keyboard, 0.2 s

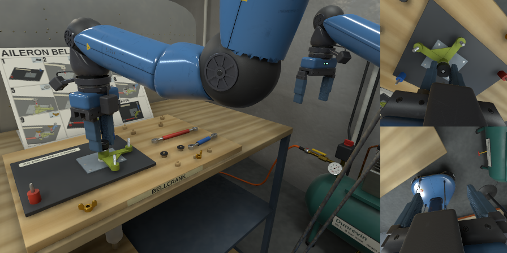R 386 177 706, 0 100 0, 94 0 35, 94. L -198 232 475, 0 100 0, -39 0 -92, 29. Camera 308, 1 37 93, 100 -2 0

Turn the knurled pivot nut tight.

L> z15
